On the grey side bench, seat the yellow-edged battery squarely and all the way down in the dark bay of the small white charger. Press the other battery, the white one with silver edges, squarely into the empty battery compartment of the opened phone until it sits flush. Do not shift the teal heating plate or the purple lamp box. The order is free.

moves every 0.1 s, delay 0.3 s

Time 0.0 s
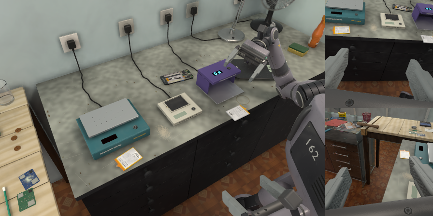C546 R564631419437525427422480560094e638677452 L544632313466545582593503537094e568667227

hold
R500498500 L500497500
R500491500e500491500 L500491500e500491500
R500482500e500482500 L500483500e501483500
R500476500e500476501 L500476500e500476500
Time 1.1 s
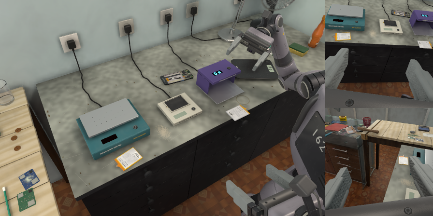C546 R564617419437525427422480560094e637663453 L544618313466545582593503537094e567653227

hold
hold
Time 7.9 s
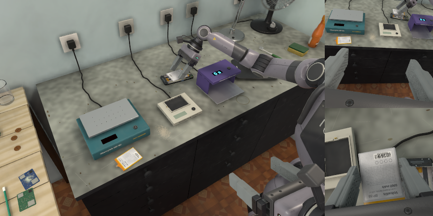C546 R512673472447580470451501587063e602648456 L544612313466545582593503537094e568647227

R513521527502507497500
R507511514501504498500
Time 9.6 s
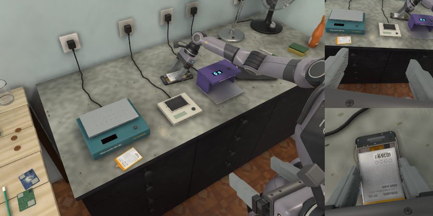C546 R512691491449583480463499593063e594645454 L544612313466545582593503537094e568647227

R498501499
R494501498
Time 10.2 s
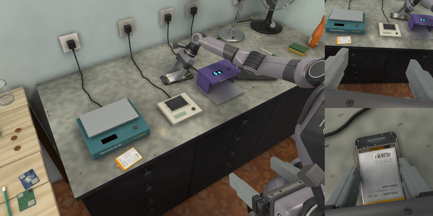C546 R511692491449583480463500593063e593645454 L544612313466545582593503537094e568647227

hold
hold
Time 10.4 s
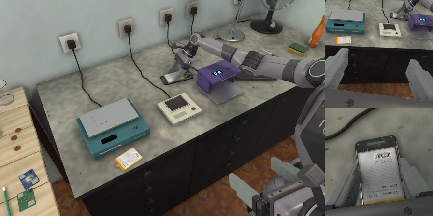C546 R509692490449583480463500593063e591644453 L544612313466545582593503537094e568647227

R500500500499500500510
R500500500499500500508
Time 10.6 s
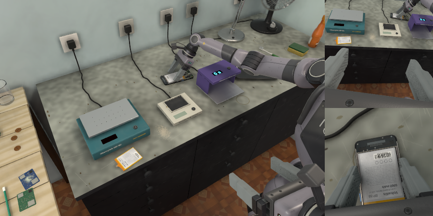C546 R510692490449583480463500593063e591645453 L544612313466545582593503537094e568647227

R500500500500500500500
hold
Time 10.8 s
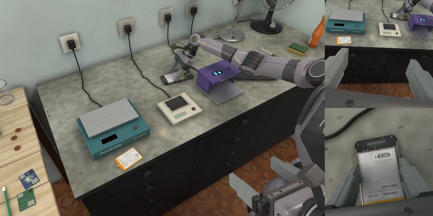C546 R510693490449583479463500593063e591644453 L544612313466545582593503537094e568647227

hold
hold
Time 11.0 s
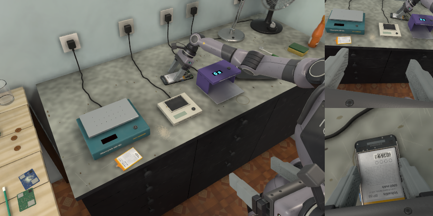C546 R510693490449583479463500593063e591644453 L544612313466545582593503537094e568647227

hold
hold
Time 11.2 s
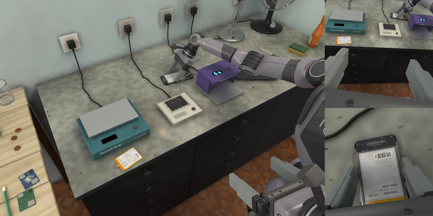C546 R510692490449583479463500593071e591644453 L544612313466545582593503537094e568647227

R500497500
R500494500500500500460
R500493500500500500460
R500495500500500500460
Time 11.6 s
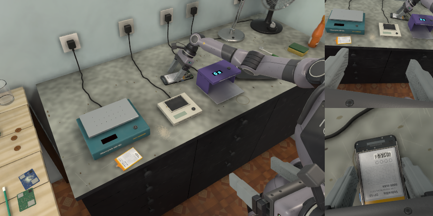C546 R510692490449583479463500593071e591644454 L544612313466545582593503537094e568647227

hold
R499500499500500500485
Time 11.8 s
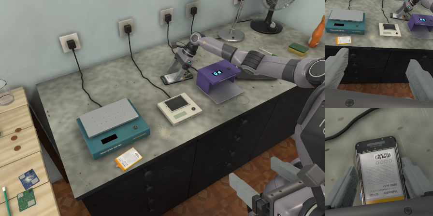C546 R510691490449583479463500593071e592644454 L544612313466545582593503537094e568647227

R499502499
R500503499
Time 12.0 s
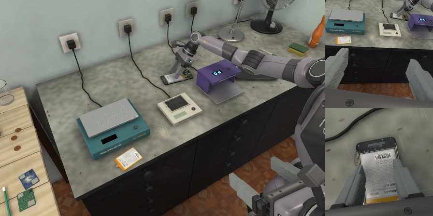C546 R510690490449583480463500593031e592644454 L544612313466545582593503537094e568647227

R500504500
R500506500
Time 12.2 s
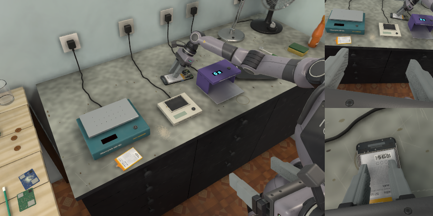C546 R509690490449583480463500593031e591644454 L544612313466545582593503537094e568647227

R500507500
R500507500
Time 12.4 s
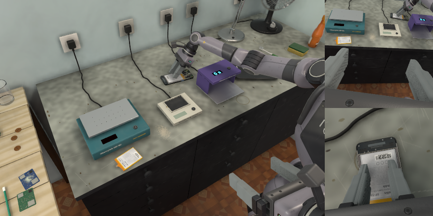C546 R509691490449583480463500593030e591644454 L544612313466545582593503537094e568647227

R500508501
R500511500
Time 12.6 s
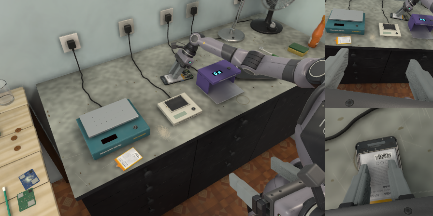C546 R509692490449583479463500593030e591644454 L544612313466545582593503537094e568647227

R500513500
R500515500
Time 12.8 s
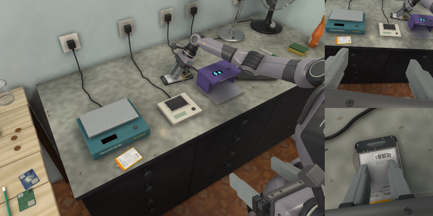C546 R509693490448583479463500593031e591644453 L544612313466545582593503537094e568647227

R500516500
hold
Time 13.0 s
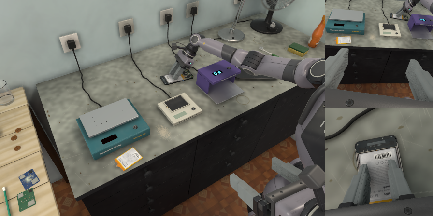C546 R509693490448583479463500593031e591644453 L544612313466545582593503537094e568647227

hold
R499503498
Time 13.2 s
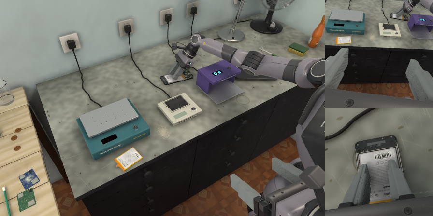C546 R509693490447582479463500593031e590644453 L545612312466545583593503537094e568647227

R497490493e504505500
R492476481500499499500
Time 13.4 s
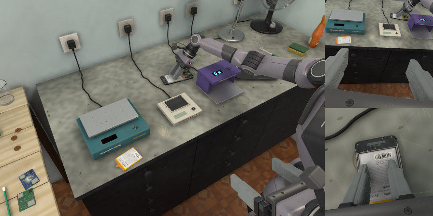C546 R509693490447582479463500593031e590644453 L545612312466545583593503537094e568647227

R488464470501498500540
R486463463501497499500
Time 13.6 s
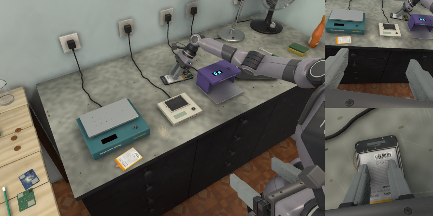C546 R509693490449583479463500593030e591644453 L544612313466545582593503537094e568647227

R484467460500497499500
R483471457500496499500
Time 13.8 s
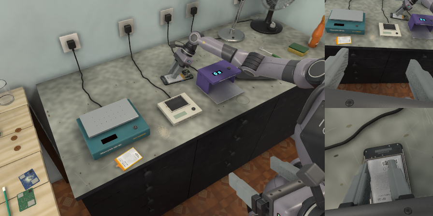C546 R507684483449583479461500592030e593646453 L544612313466545582593503537094e568647227

R482476454500496499500
R481481452500496499500e484504489
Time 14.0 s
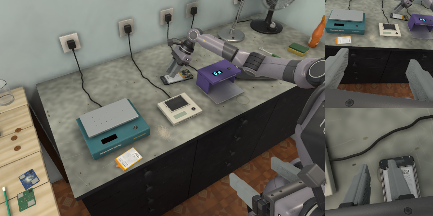C546 R504679477450584479460500592030e593646453 L544612313466545582593503537094e568647227

R480485452500496500500
R480489451500496500500
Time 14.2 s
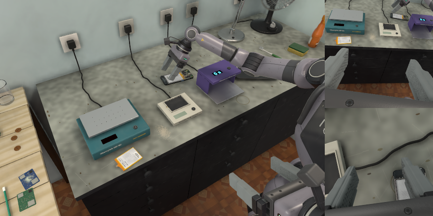C546 R501673468452585477457500590070e591646453 L544612313466545582593503537094e568647227

R480491450500496499500
R480493449500496499500
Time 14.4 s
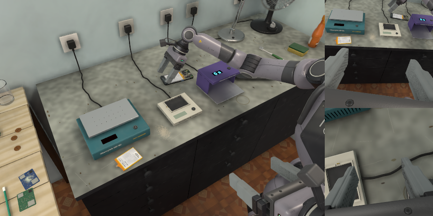C546 R497669458453585476455500589070e588646451 L544612313466545582593503537094e568647227

R480495449500496499500e477503479
R480497449500497499500e477503477
